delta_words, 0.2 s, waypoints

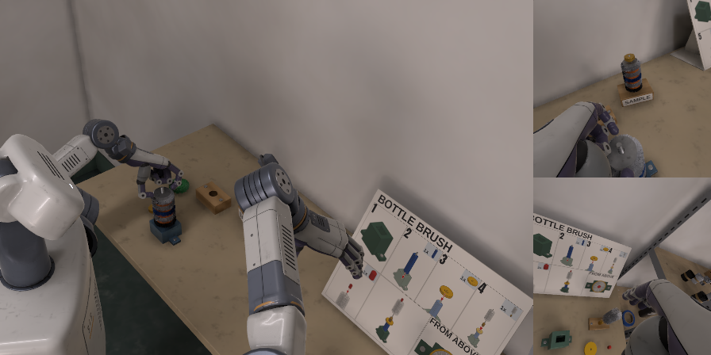R 119 902 821, 0 100 0, 99 0 12, 96, tips 15 -12 123, 21 106 124, 4 106 125, -13 107 122, -28 104 102. L -225 1180 1299, 23 91 -36, -85 0 -53, 29, tips 16 -16 107, 16 -78 107, 6 -44 67, -10 -40 58, -21 -40 53. Base. Camera 2116, 2 65 76, 100 -3 0

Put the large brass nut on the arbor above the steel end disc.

R right 0 L left 1 up 6 away 2 open 1t500500500i500500500m500500505r500500505l501500502 B500500500
